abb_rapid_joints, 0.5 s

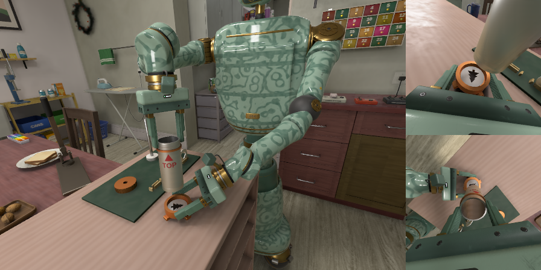R joints 87 19 -73 64 112 -116 -153, 607 -137 200, 8 2 -100, 81 -58 5, 56. L joints 51 -7 -50 38 -101 25 -69, 628 -118 25, 52 -74 -42, -82 -57 0, 71. Torso joints 352. Base. Camera 960 111 379, -85 -37 -38, -38 92 -6
T_ROB_R: MoveAbsJ [87.0,18.5,-72.7,63.9,112.1,-116.3,-153.3], vmax, fine, tool0;
T_ROB_R: g_MoveTo 55.6;
T_ROB_L: MoveAbsJ [50.7,-6.8,-49.8,38.2,-100.8,25.2,-69.1], vmax, fine, tool0;
T_ROB_L: g_MoveTo 71.1;
Set_torso [352.3];
Set_base [0.0,0.0,0.0];

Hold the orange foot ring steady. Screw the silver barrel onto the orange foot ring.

T_ROB_R: MoveAbsJ [83.8,14.7,-71.5,59.0,105.1,-111.5,-163.8], vmax, fine, tool0;
T_ROB_R: g_MoveTo 45.6;
T_ROB_L: MoveAbsJ [50.7,-6.8,-49.7,38.0,-100.7,25.3,-69.3], vmax, fine, tool0;
T_ROB_L: g_MoveTo 61.0;
Set_base [-0.1,0.1,0.0];
